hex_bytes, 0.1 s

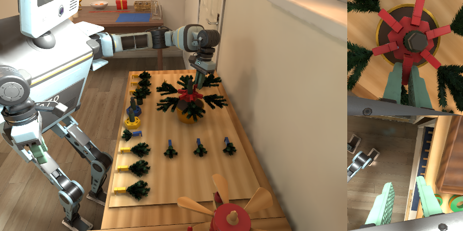R -348 453 424, 0 100 0, 41 0 -91, 34. L 114 525 918, -14 99 -9, -55 0 83, 11. Base. Camera 700, 0 61 79, 100 0 0

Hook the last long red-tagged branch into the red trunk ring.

800800800800800800B167F880882D800800800FFF800800800
